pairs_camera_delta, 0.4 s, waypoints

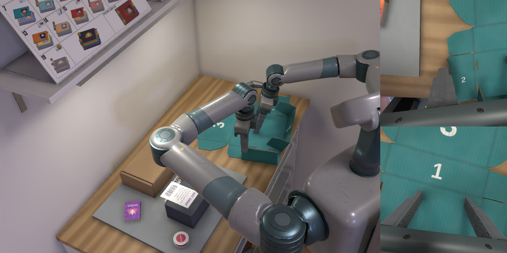R 291 -15 1722, -16 71 69, 19 -66 73, 92. L 209 86 1523, 9 75 66, 30 -65 70, 0. Base. Camera 1161, -9 -75 -66

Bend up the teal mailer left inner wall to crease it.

R: position x=+3 y=+12 z=+10 rotation rx=-0.1 ry=+0.2 rz=+0.1 grip=+1 | L: position x=-35 y=+43 z=+55 rotation rx=-0.1 ry=+0.1 rz=+0.3 | base forward=+0 left=+0 turn_left=+0.0
